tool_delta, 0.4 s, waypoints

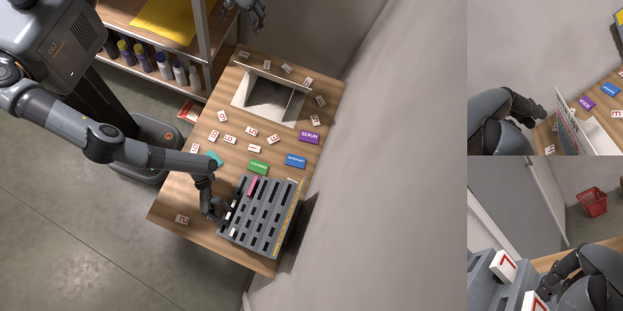R -31 1099 121, 78 50 -37, -52 19 -83, 13, tips 15 25 124, 25 66 125, 6 45 64, -14 43 56. L 22 715 671, 0 100 0, -93 0 37, 96, tips 17 13 122, 29 -106 123, 6 -107 125, -18 -107 121. Base. Camera 1145, 0 95 31, 100 0 0

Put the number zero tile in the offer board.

R495502503500500500487t502507499i499492498m500500501r500500500 L500500500 B500500500
